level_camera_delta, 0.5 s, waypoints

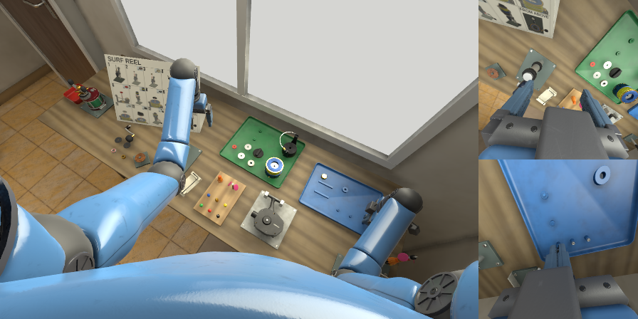R 477 850 214, 1 100 0, 56 -1 83, 5. L -160 679 544, 0 100 0, 99 0 -12, 94. Base. Camera 896, 0 87 49, 100 0 0

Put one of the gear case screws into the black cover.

R420440500499451500495 L500500500 B500499500
